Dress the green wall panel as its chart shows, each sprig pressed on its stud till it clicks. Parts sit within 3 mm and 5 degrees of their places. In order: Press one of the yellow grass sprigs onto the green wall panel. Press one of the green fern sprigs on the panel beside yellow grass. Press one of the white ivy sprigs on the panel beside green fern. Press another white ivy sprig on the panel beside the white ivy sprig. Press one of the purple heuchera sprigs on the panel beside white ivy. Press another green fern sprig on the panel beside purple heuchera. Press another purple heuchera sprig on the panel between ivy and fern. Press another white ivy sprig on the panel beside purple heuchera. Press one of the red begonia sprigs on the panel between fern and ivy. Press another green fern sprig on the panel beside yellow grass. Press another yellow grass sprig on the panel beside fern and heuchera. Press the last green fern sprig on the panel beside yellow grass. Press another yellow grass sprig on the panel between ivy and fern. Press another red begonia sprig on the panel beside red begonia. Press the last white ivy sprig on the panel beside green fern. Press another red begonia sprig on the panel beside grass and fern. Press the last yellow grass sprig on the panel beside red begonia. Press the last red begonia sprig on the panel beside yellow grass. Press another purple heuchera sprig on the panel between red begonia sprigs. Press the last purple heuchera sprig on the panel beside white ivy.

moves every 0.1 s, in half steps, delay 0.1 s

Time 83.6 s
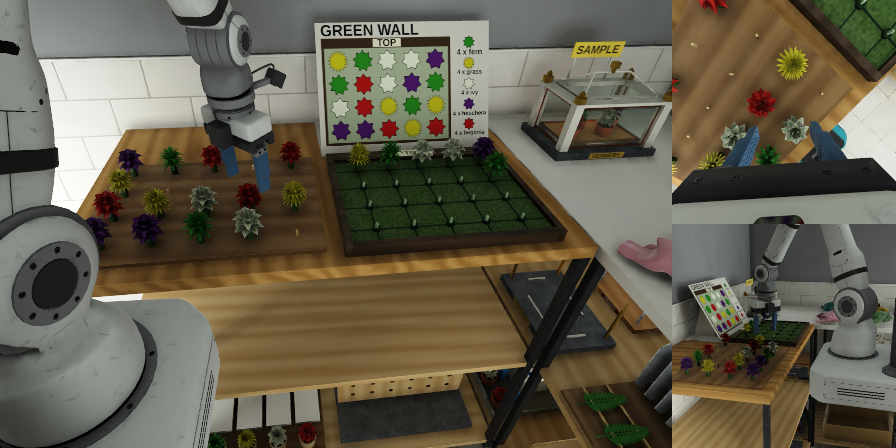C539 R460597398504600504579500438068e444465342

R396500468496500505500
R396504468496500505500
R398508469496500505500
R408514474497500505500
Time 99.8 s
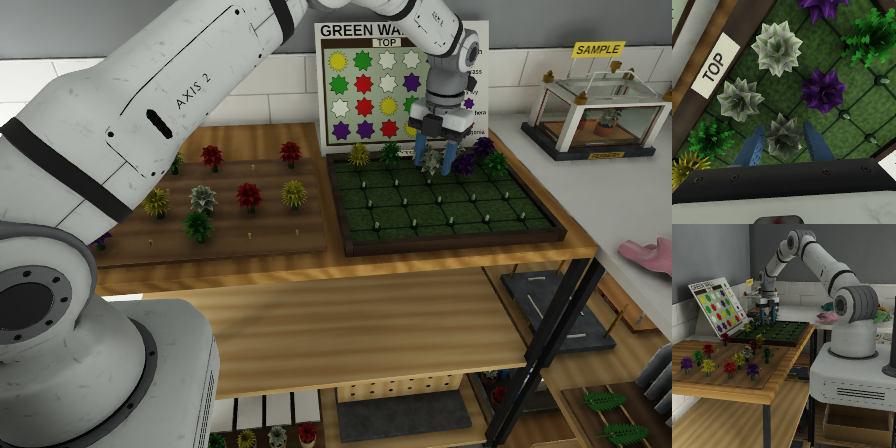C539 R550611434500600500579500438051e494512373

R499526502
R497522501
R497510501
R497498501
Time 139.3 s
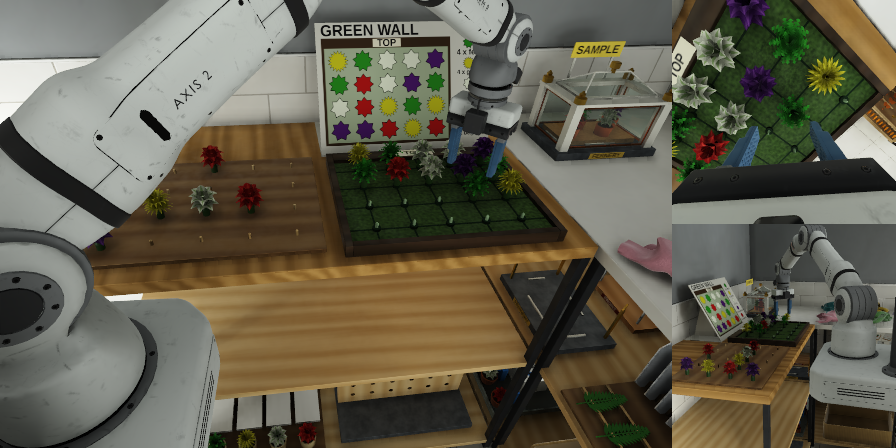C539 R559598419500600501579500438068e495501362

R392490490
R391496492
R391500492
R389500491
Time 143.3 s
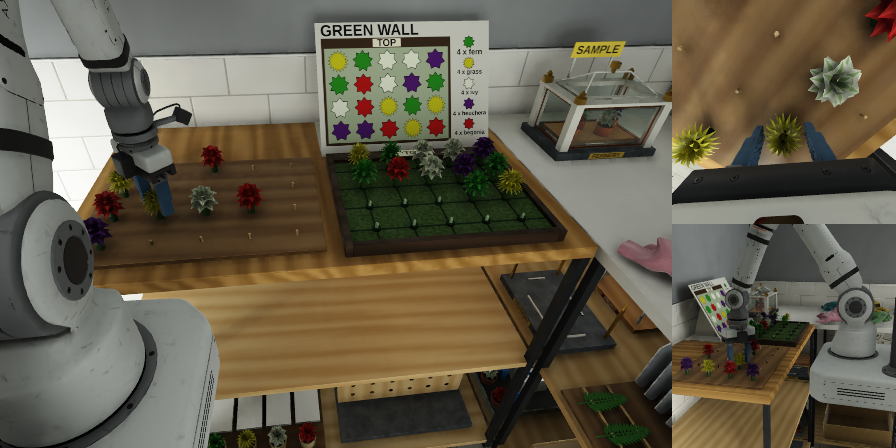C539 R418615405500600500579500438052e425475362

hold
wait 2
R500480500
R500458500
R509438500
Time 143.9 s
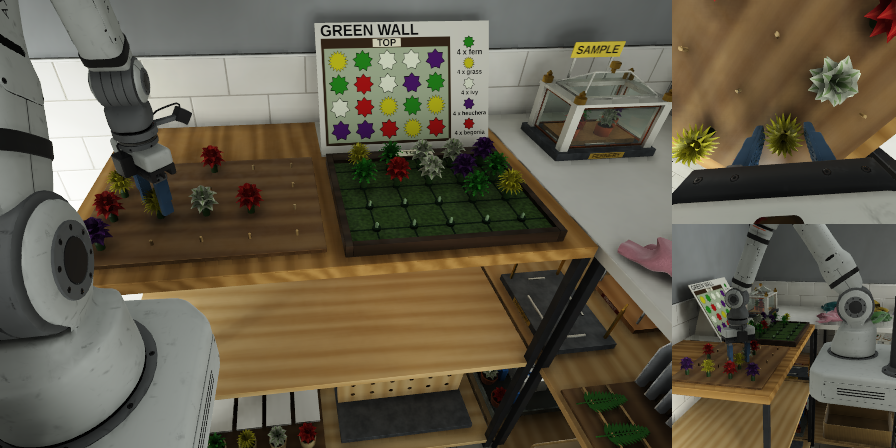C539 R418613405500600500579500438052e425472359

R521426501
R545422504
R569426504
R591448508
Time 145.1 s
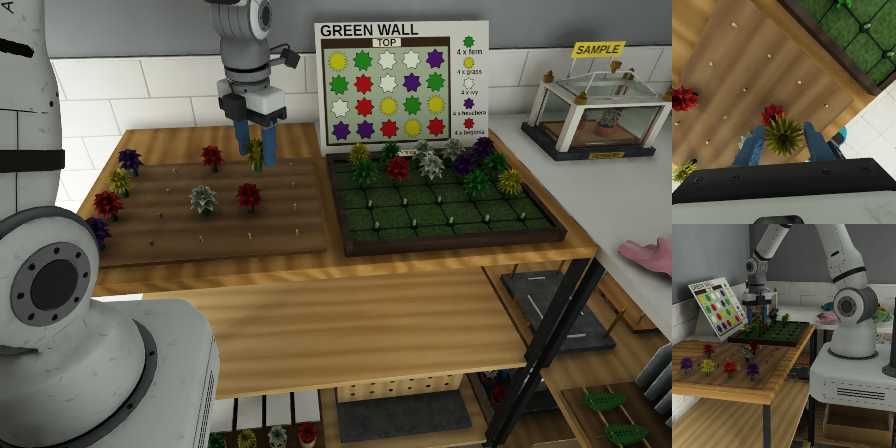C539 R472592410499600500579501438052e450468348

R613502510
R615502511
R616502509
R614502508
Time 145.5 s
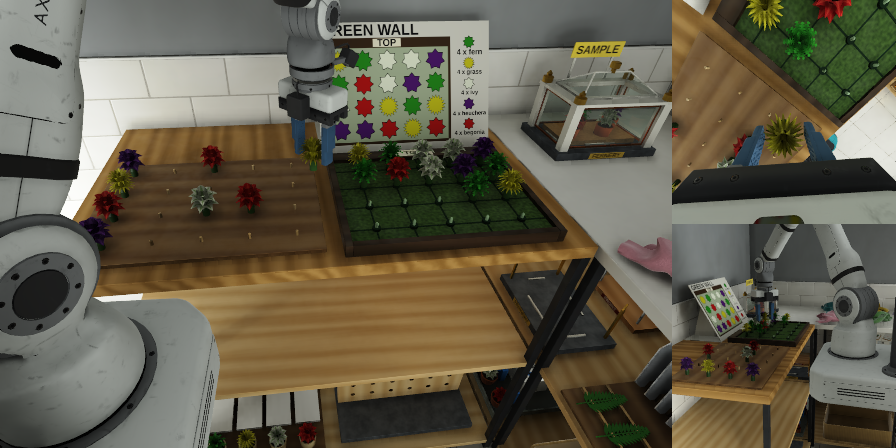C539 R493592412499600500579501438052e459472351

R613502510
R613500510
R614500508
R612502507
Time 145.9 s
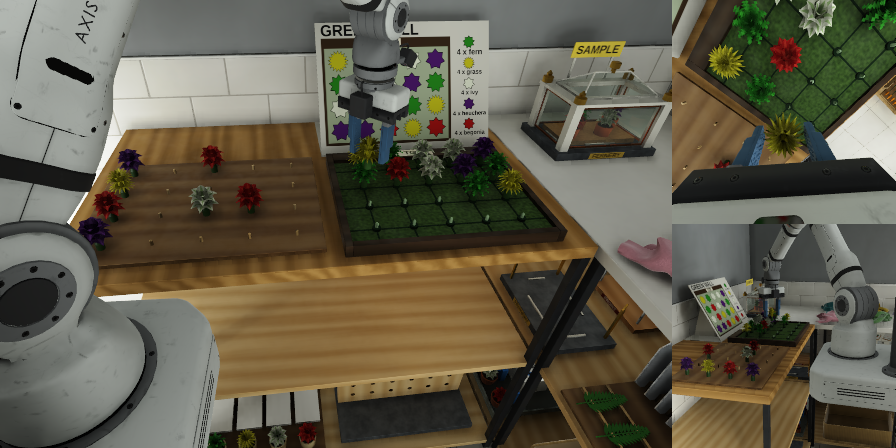C539 R518592414499600500579501438052e472479355

R609504508
R599510507
R583518507
R564522506
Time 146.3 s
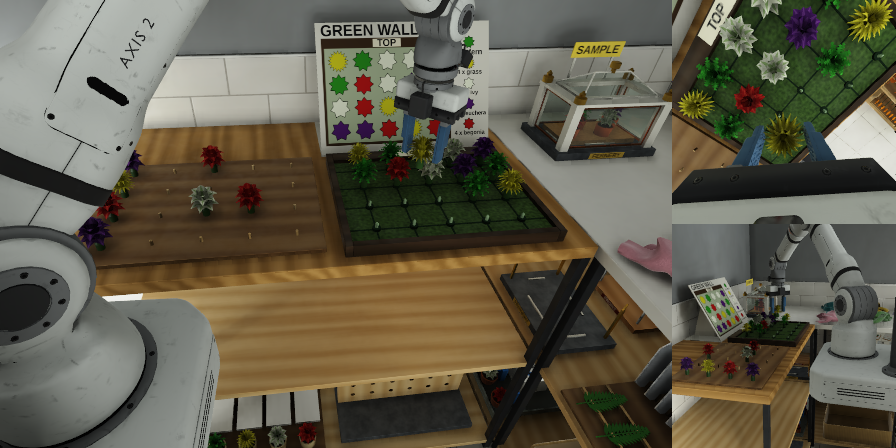C539 R541593416499600500579501438052e485489358

R545522504
R522512500
hold
hold
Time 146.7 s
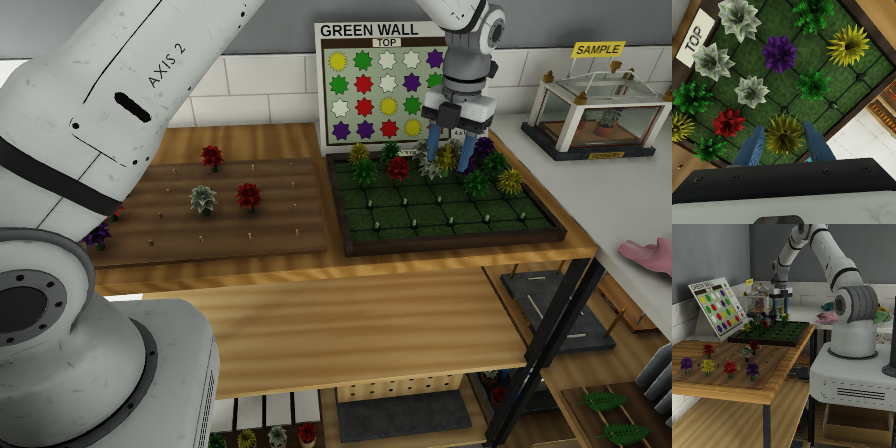C539 R552597417499600500579500438052e491496360

R499500502
R501506503
R500526500
R500548500
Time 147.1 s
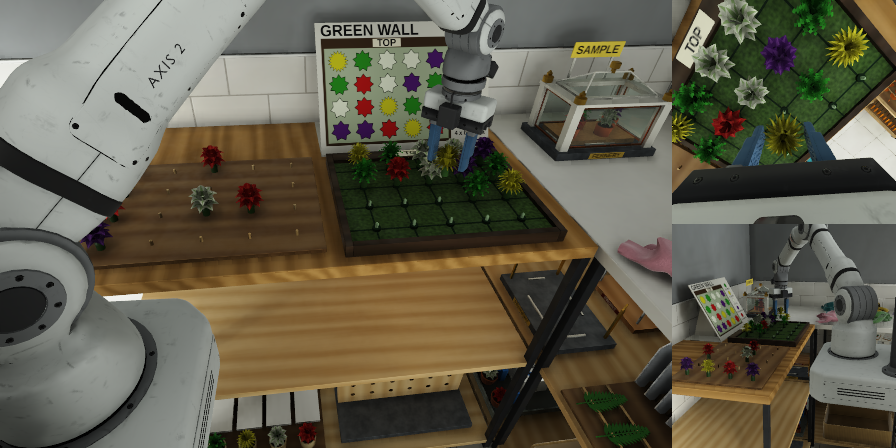C539 R552598417500600500579500438052e492497361

R500552500
R500544500
R500530500
R500526500
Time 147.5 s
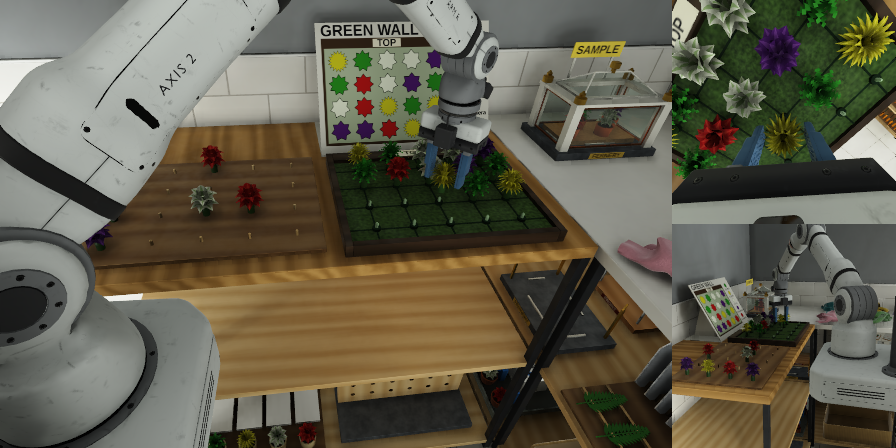C539 R552607417500600500579500438052e494501363

R500530500
R500534500
R500526500
R499522502
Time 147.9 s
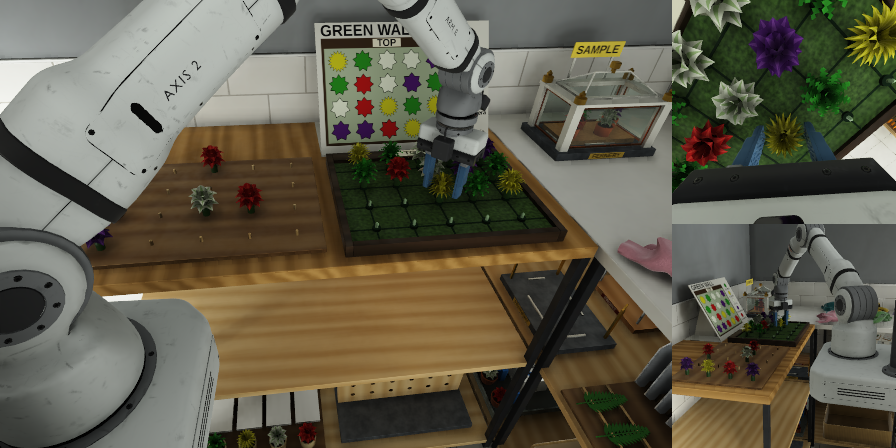C539 R552612417500600501579501438052e495503364

R499510502
R499498502498500499500
R499496502
hold
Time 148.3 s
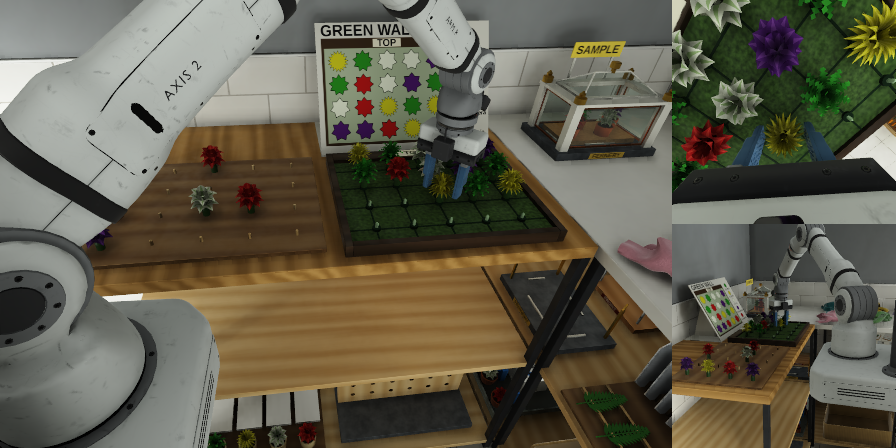C539 R552612417500600501579501438052e495503364

R499494502
hold
hold
R499494502498500499516
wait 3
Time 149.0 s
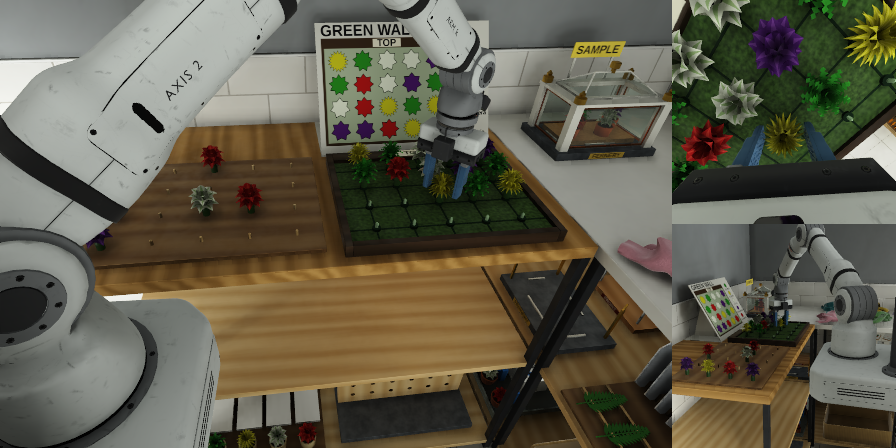C539 R552612417499600500579501438052e495503364

hold
hold
hold
hold
R501478498
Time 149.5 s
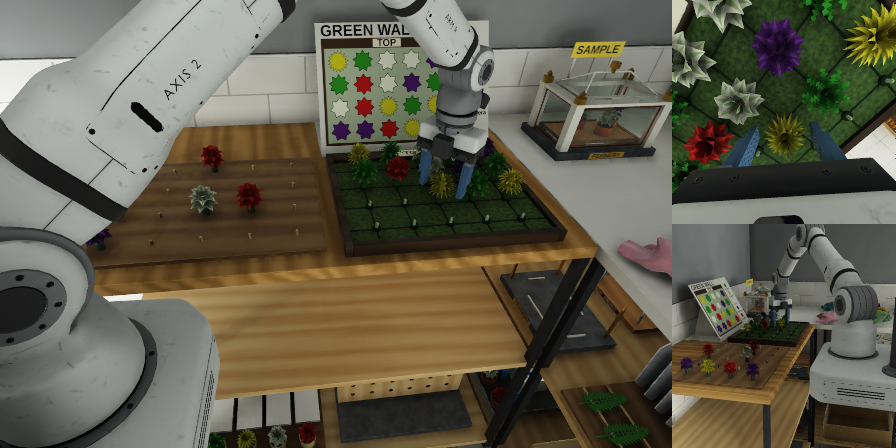C539 R552611417500600500579500438068e495502364

R496452498
R475438497
R448444497
R421460498
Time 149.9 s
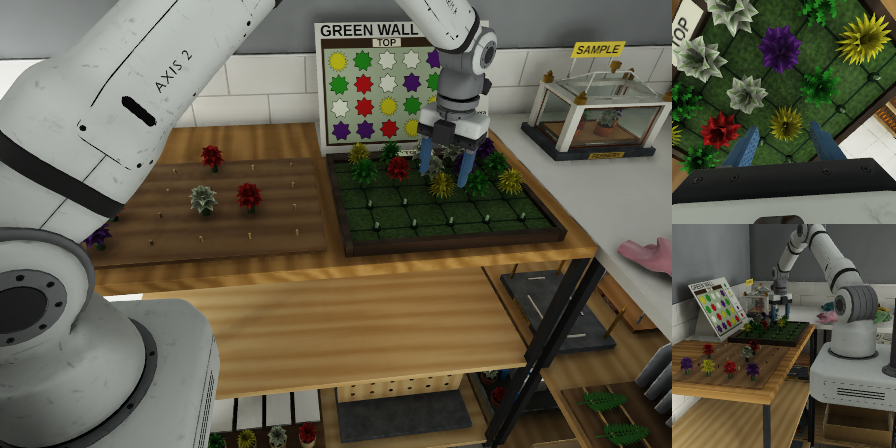C539 R550603417500600500579500438068e491497362

R401476494
R390490494
R388496493
R390500494
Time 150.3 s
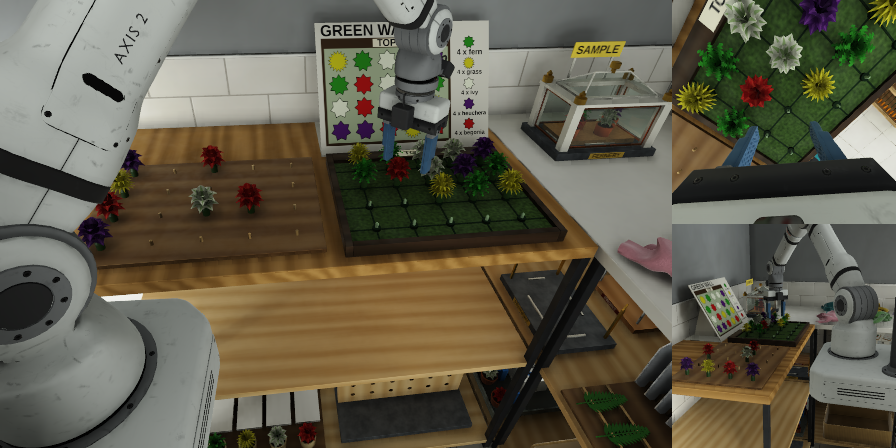C539 R526597416500600500579500438068e476483358

R390500494
R387500495
R387498495
R390498494
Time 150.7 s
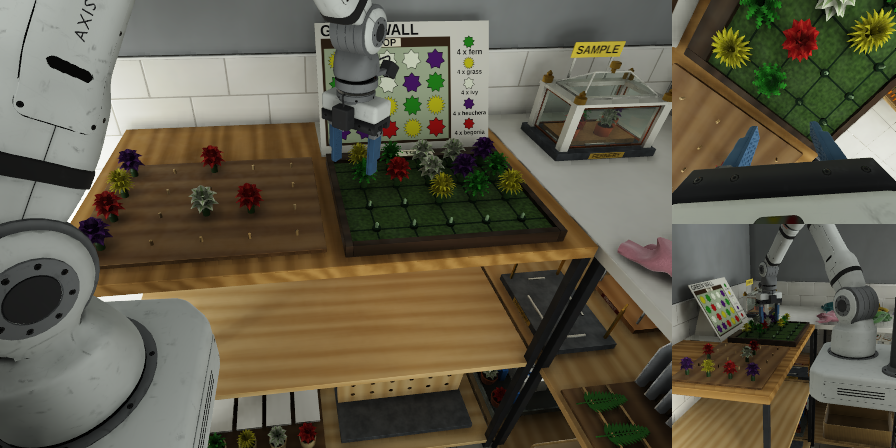C539 R505597414501600500579499438068e466477356

R390500494
R390504494
R392508495
R403514493
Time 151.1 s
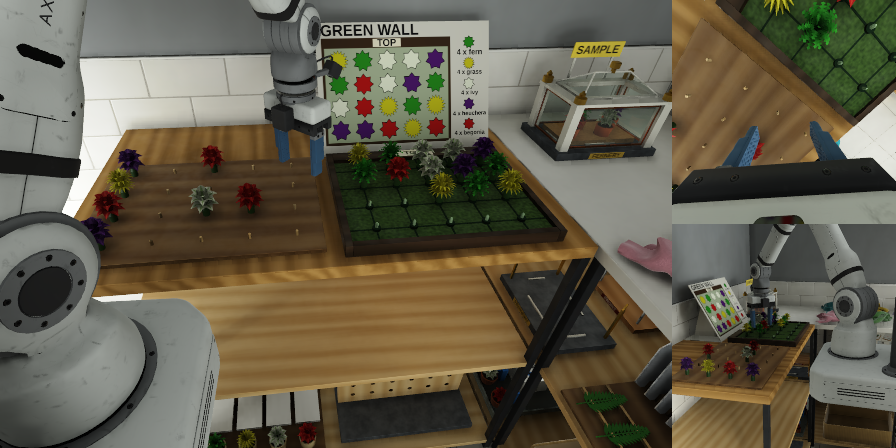C539 R481597412501600500579499438068e454472354

R416520495
R436520496501500503500
R454516498
R477510498
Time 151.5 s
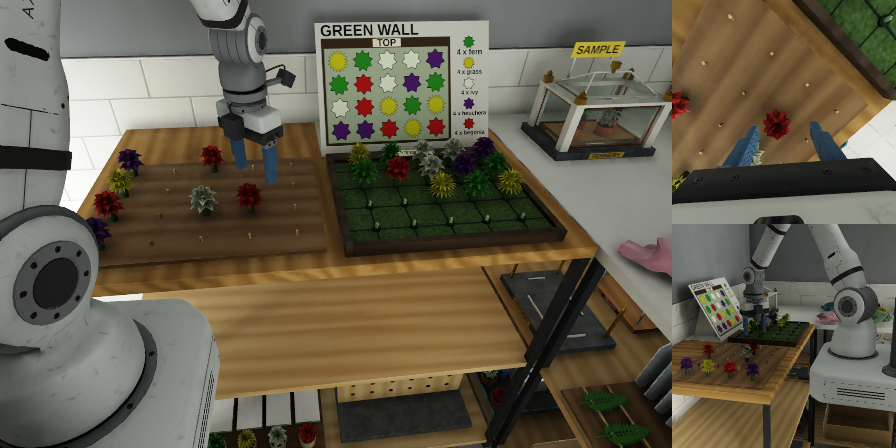C539 R462601411500600500579500438068e446471355

hold
hold
R502498501
R500502500
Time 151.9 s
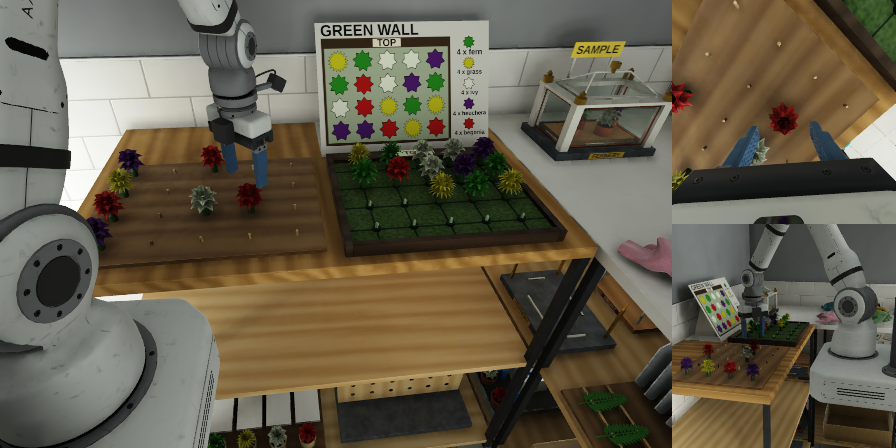C539 R460602411500600500579500438068e446471355

R500522500
R500542500
R500552500
R500550500500500500492
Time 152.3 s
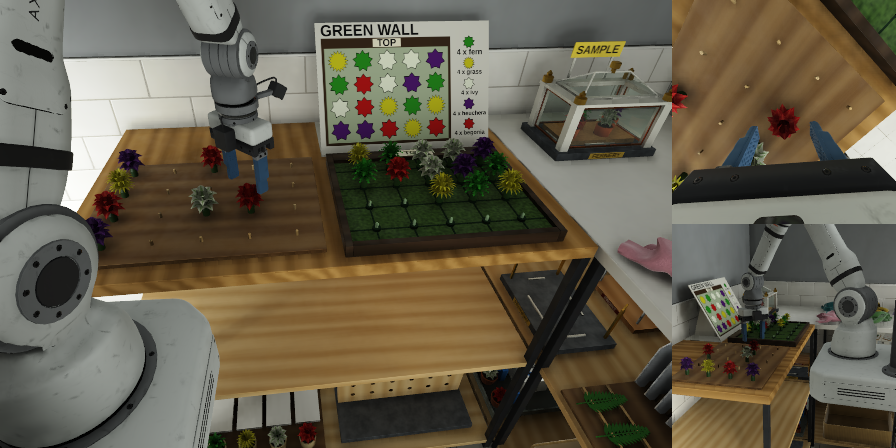C539 R460608411500600500579500438068e447474360

R500536500
R500522500
R500510500
hold
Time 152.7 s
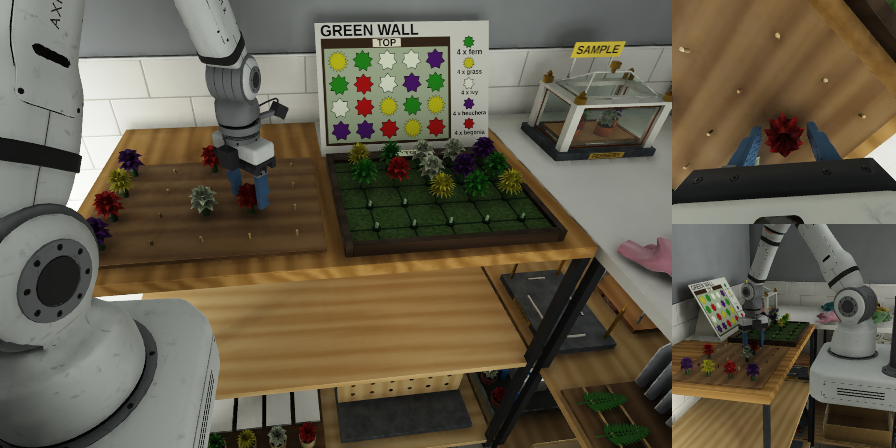C539 R460616411500600500579500438060e448477365

hold
R500500500500500500480
hold
hold
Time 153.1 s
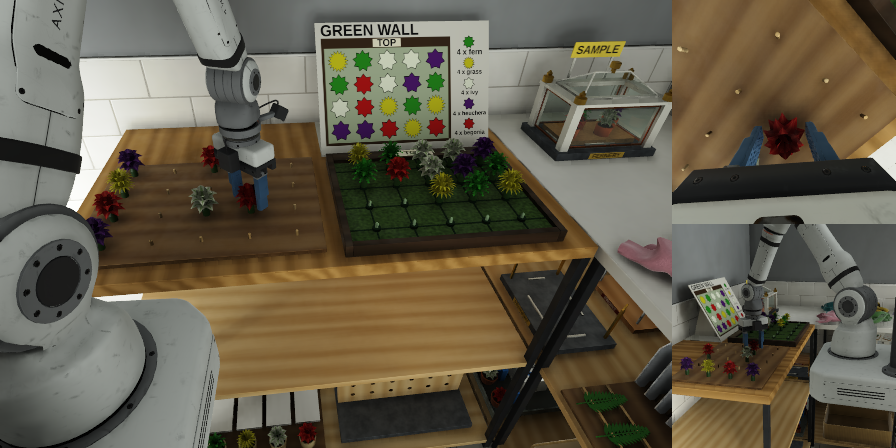C539 R460616411500600500579500438053e448477365

hold
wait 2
R501482498
R501462498
R505444498
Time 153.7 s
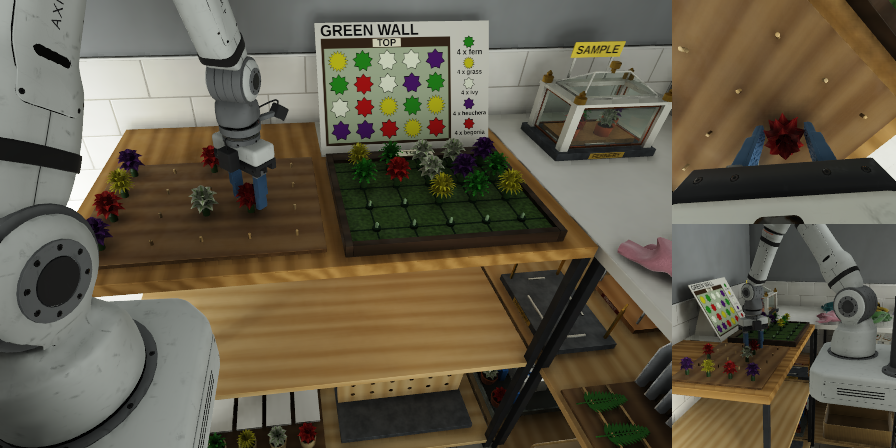C539 R460614411500600500579500438052e448476364

R515432501
R536424504
R556426503
R577446501
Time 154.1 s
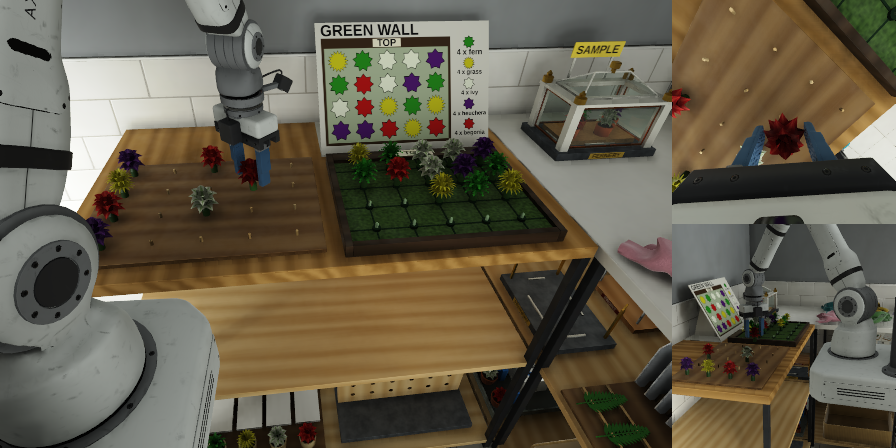C539 R464600411500600500579500438052e447470354

R591468504
R599486506
R600496504
R600500504
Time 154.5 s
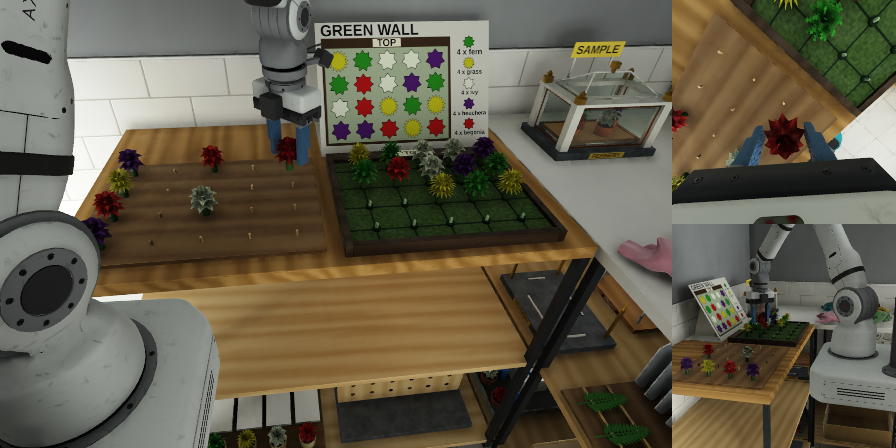C539 R485592412499600500579501438052e456471351

R602500505
R602500505
R602500505
R600500504
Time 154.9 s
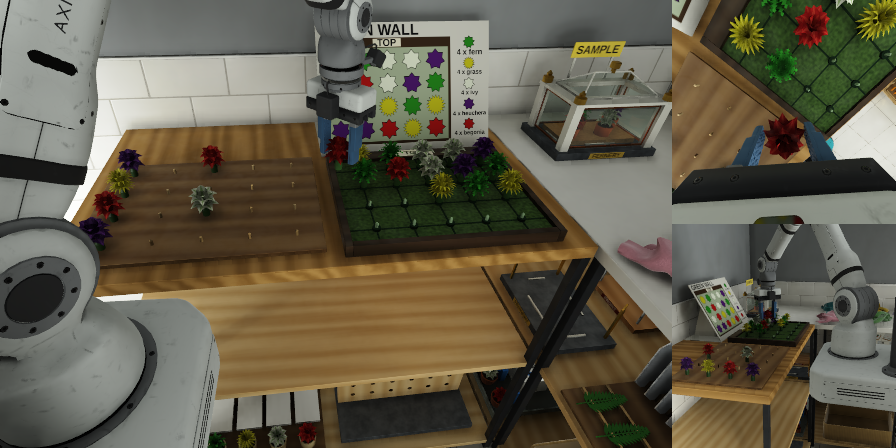C539 R504592413499600500579501438052e465475353

R598504505
R589512505
R576520503
R556522503
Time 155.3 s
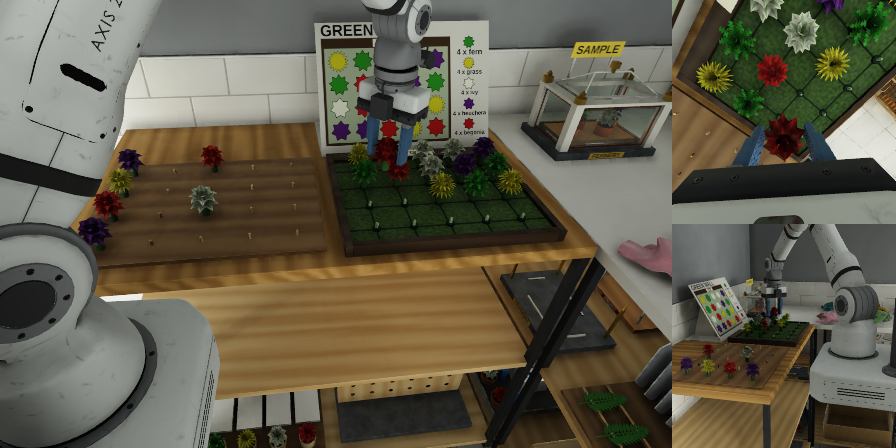C539 R525593415499600500579501438052e476482356

R539518501501500498500
R520510501
hold
hold
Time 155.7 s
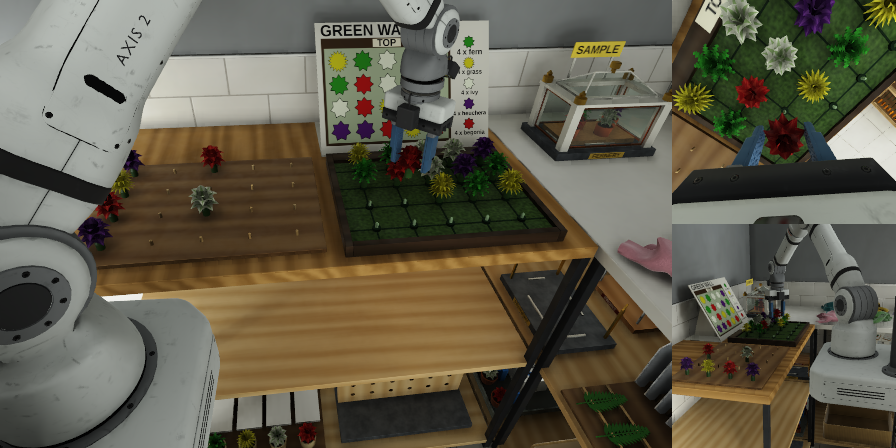C539 R535597415500600500579500438052e482487358

hold
hold
R500526500
R500550500
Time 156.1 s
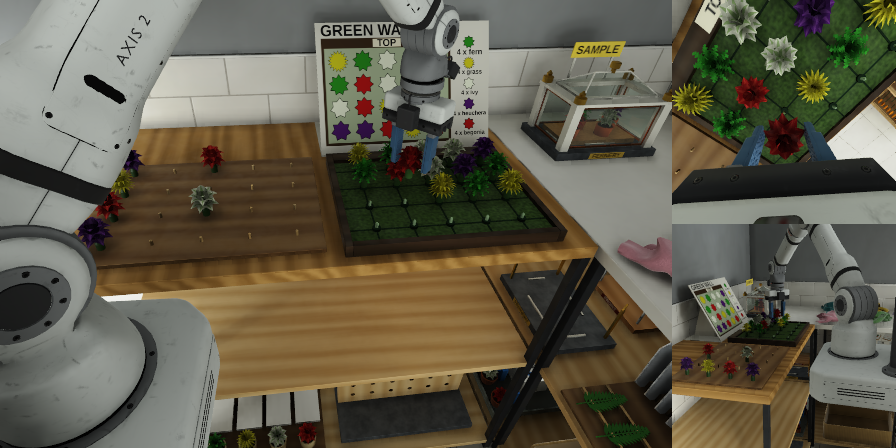C539 R534597415500600500579500438052e482487358

R502556501
R500544500
R500530500
R500524500
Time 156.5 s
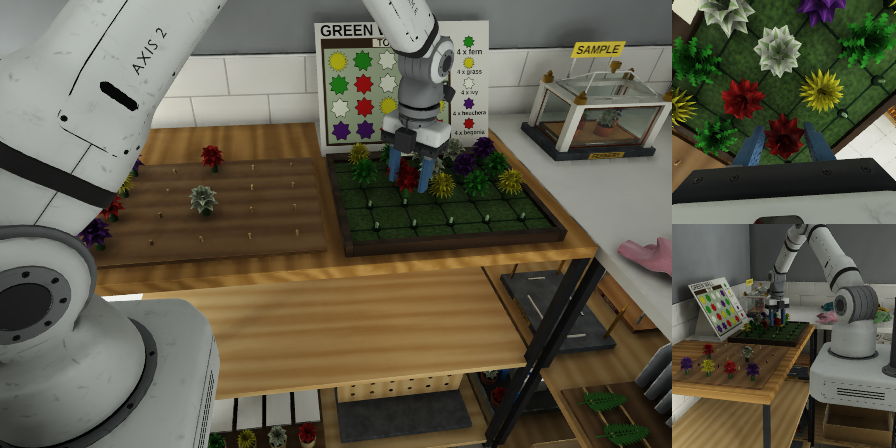C539 R535609415500600500579500438052e485492362

R500528500
R500536500
R500526500
R500522500
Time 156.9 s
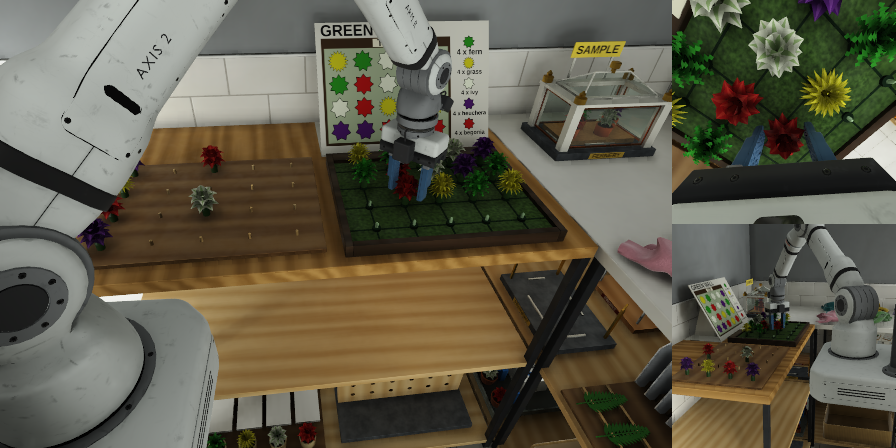C539 R535612415500600501579500438052e486494363

R499510502
R499498502
R500494500
hold
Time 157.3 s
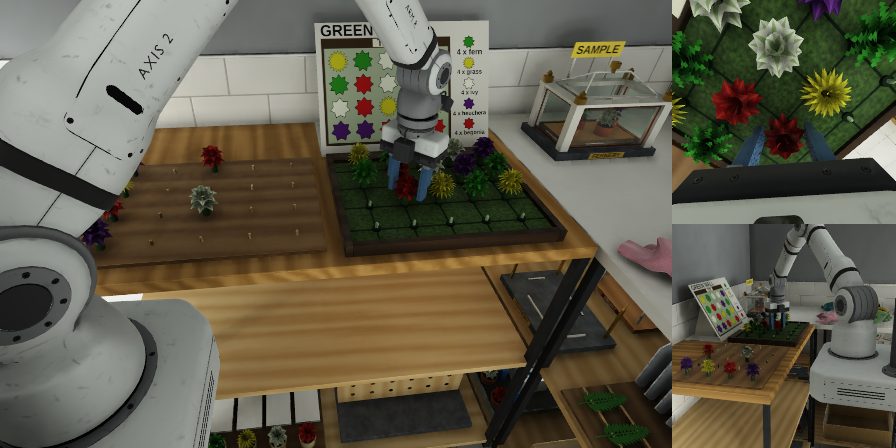C539 R535612415500600500579500438052e486493363

hold
R499494502500500500516
hold
hold
R500496500
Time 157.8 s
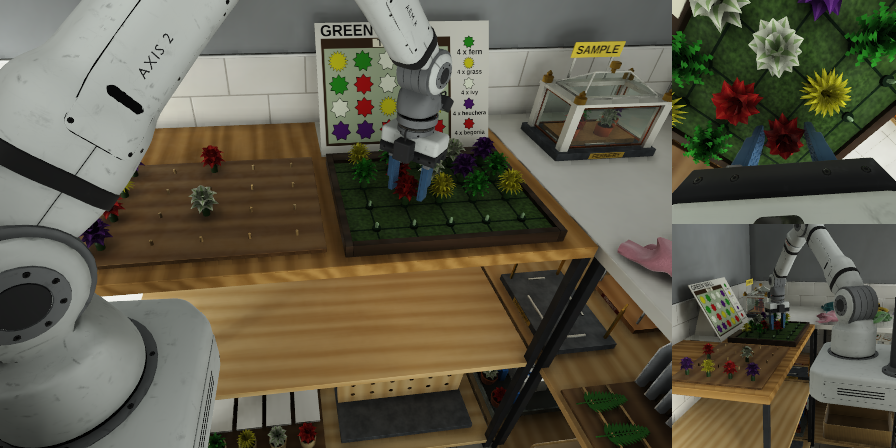C539 R535612415500600500579500438057e486493363

hold
hold
hold
hold
R500478500
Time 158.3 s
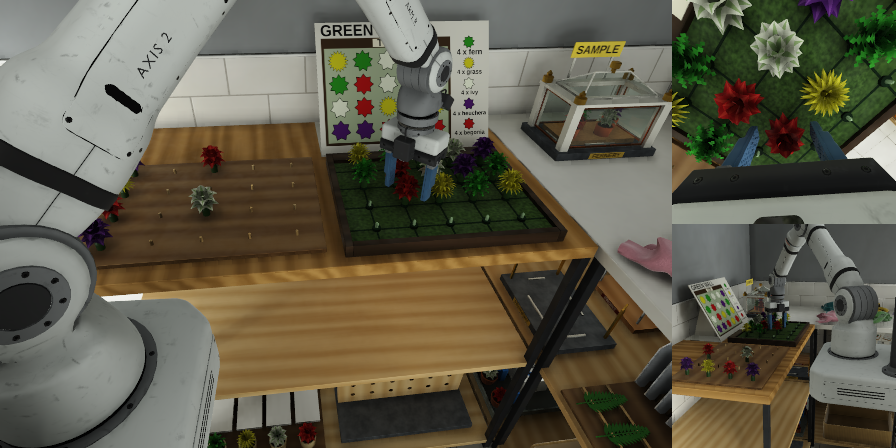C539 R535611415500600500579500438068e486493363

R496456498
R479442497
R457444497
R430458498
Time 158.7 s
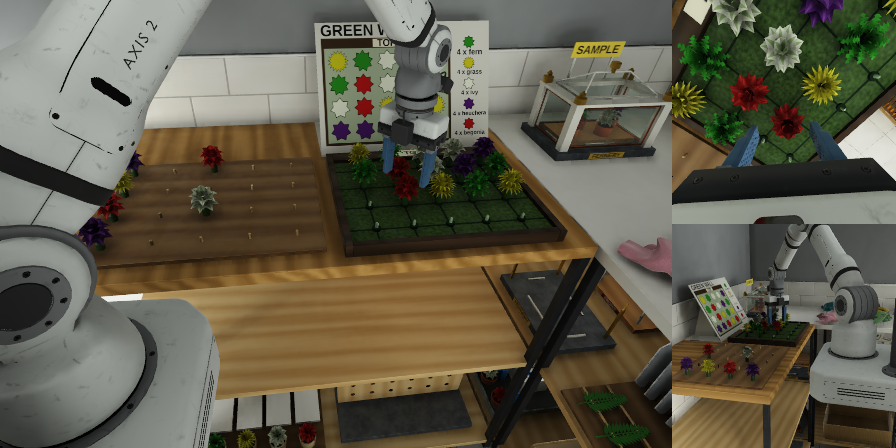C539 R532602415500600500579500438068e483489360

R409474496
R399488494
R397496493
R397500493
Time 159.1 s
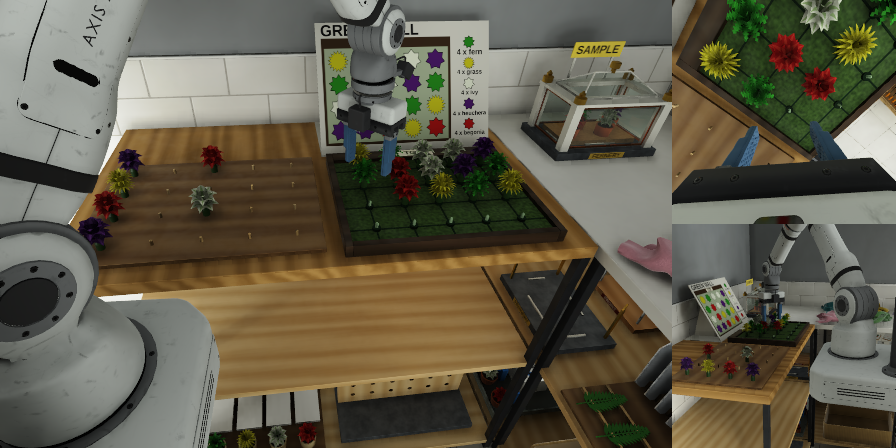C539 R512597413500600500579500438068e471479356

R397500493
R397498493
R397498493
R396500494
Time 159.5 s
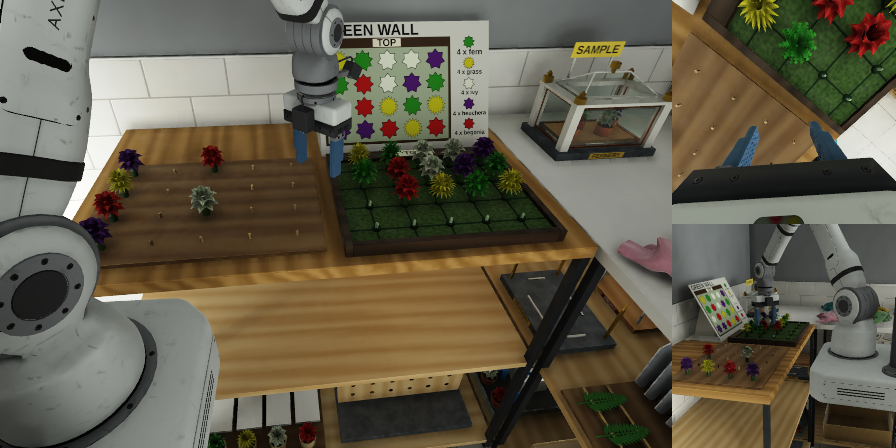C539 R487597411500600500579500438068e457472353

R396500494
R397500493
R397500493
R397504493
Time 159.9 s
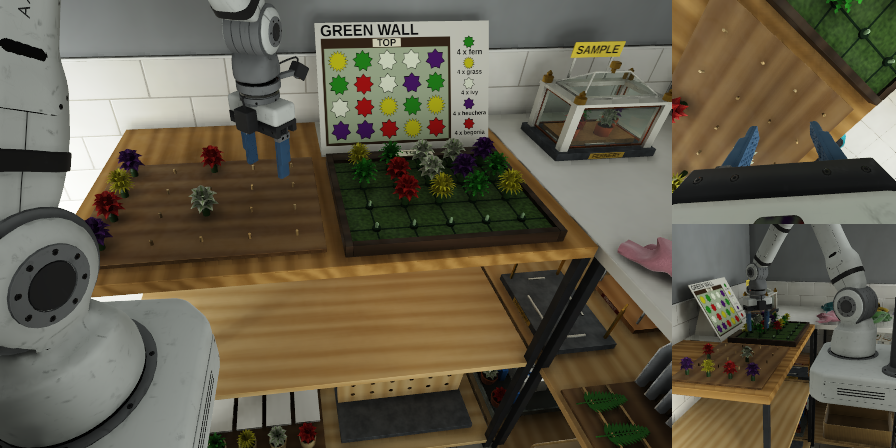C539 R467597410501600500579500438068e449469351

R401508494
R410514494
R422520496
R441520498
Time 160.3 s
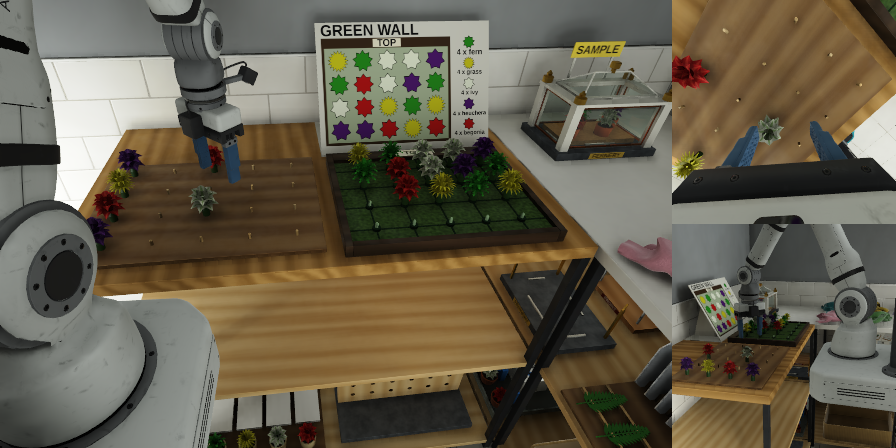C539 R446599408501600500579499438068e440468351

R459516498
R479510499
hold
hold
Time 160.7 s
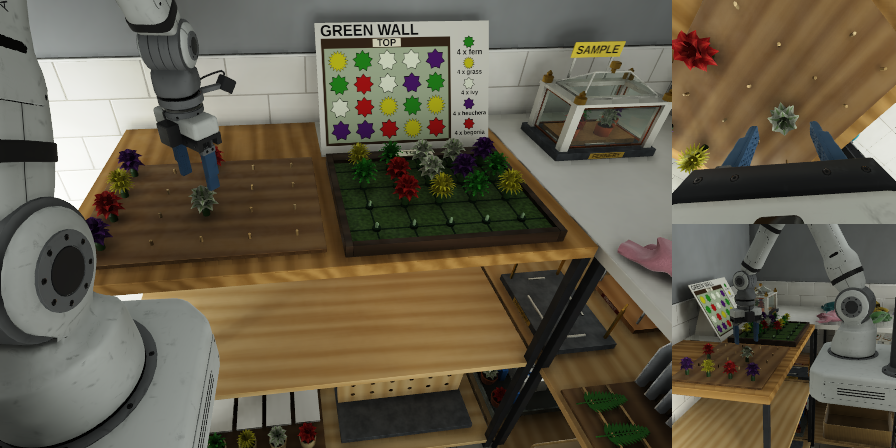C539 R439602408500600500579500438068e436469353

hold
R498520499
R498542499
R500554500
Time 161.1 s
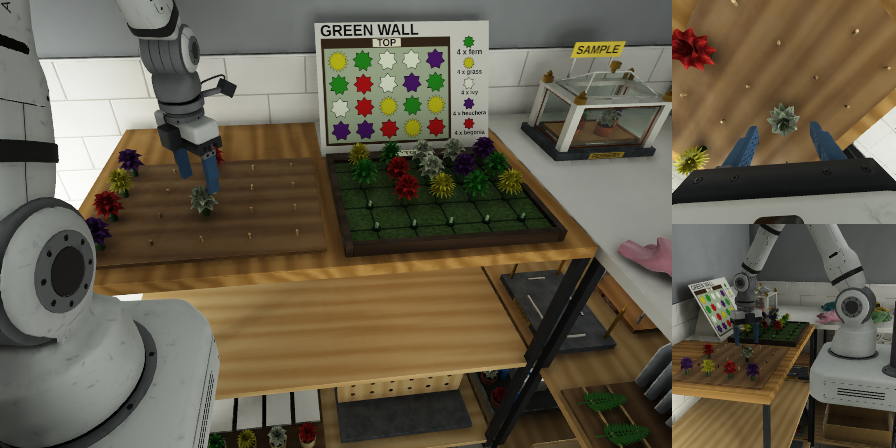C539 R439607408500600500579500438068e436471357

R500552500500500500492
R501538498
R500522500
hold
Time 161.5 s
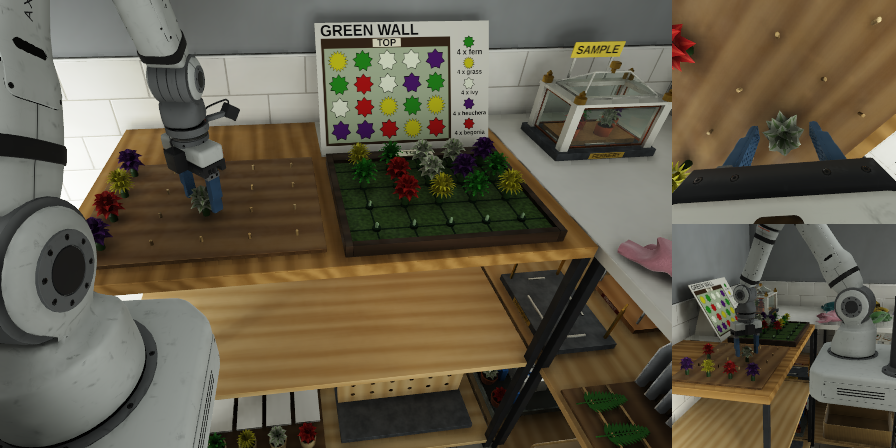C539 R439615408500600500579500438062e436474363

R500502500
R500500500502500501480
hold
hold
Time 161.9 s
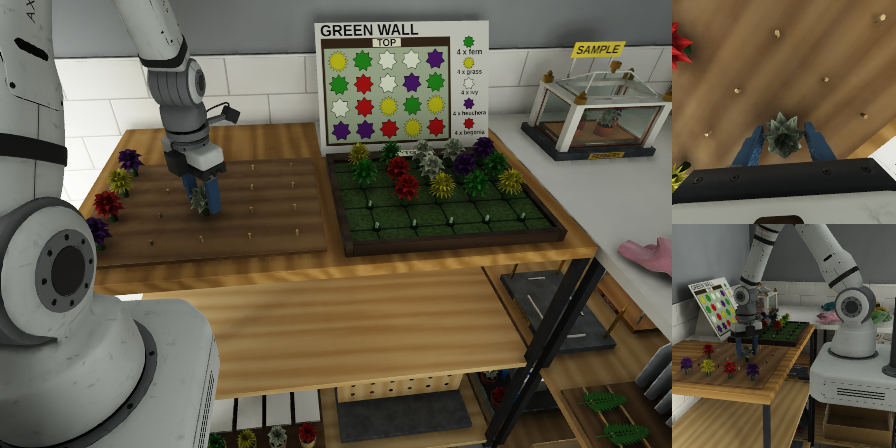C539 R439616408500600500579500438052e437475364

hold
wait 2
R500482500
R502462501
R507442499
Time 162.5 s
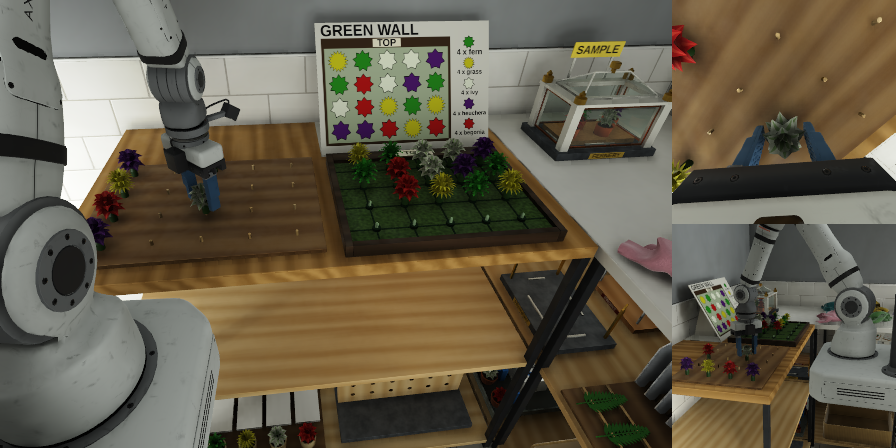C539 R439612408500600500579500438051e436473360

R518428500
R539422501
R561426503498500499500
R582448504
